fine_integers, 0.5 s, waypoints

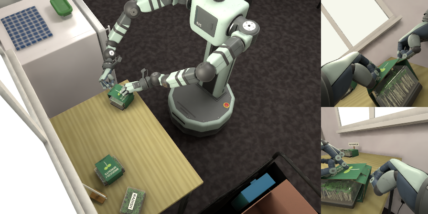R 666 -161 44, 14 81 -57, 97 -1 23, 0, tips 18 37 68, 14 42 105, 5 37 63, -9 34 55. L 649 -87 72, 60 -38 -70, -73 9 -67, 0, tips 18 -37 67, 14 -41 105, 5 -37 62, -8 -34 55. Base. Camera 1060 657 1297, -35 -38 -86, -73 68 0
66643,-16128,4437,-16113,-18010,-10740,0,1809,3684,6776,1418,4167,10501,493,3653,6266,-857,3387,5525,64949,-8701,7166,-16537,21155,-10589,0,1796,-3702,6737,1436,-4055,10472,499,-3664,6246,-842,-3371,5539,0,0,0

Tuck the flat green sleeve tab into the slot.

66518,-15714,4574,-16104,-18014,-10739,0,1806,3697,6780,1325,4624,10589,492,3596,6306,-855,3388,5515,64980,-8765,7112,-16579,21134,-10659,0,1799,-3712,6729,1436,-4152,10471,476,-3592,6298,-828,-3340,5551,0,9,-2
